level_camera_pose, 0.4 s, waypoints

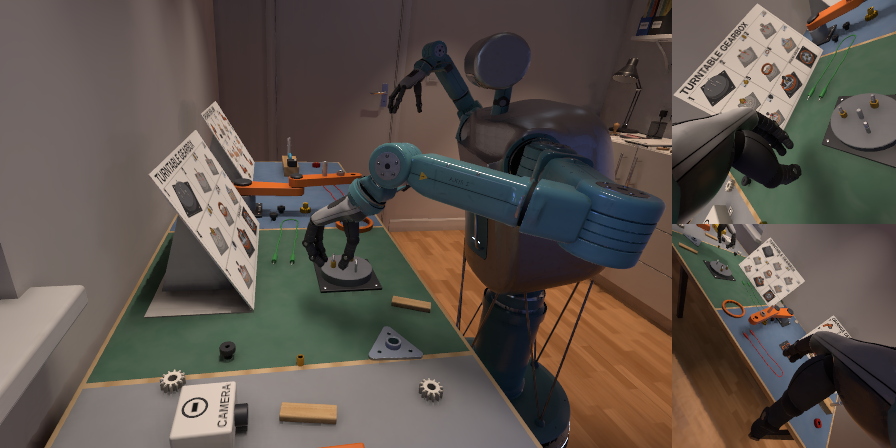R 259 147 1441, 0 100 0, -88 0 -47, 96, tips 15 -12 123, 24 105 124, 6 106 125. L 8 335 632, 0 100 0, 92 0 -38, 24, tips 15 -27 124, 24 -67 125, 7 -66 125. Base. Camera 440, 2 38 92, 100 -5 0
R565537610500600500412500453096t500500500i500500500m500500500 L502584408500600500592500462024t500500500i500500500m500500500 B500500500

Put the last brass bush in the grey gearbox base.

Rm499500500 L490586371500600500600500498024
